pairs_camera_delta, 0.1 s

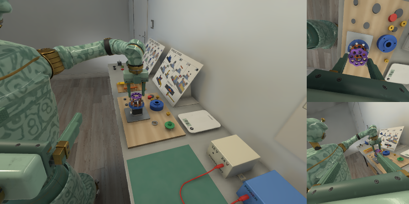R -198 29 242, -11 -49 87, 98 9 18, 110. L -85 -40 699, -4 84 54, 96 -11 24, 58. Camera 1322, 5 -83 -55

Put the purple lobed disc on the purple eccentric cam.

R: position x=+1 y=+0 z=+0 | L: position x=-1 y=+2 z=+7 rotation rx=+0.5 ry=-2.8 rz=-1.3 grip=-10
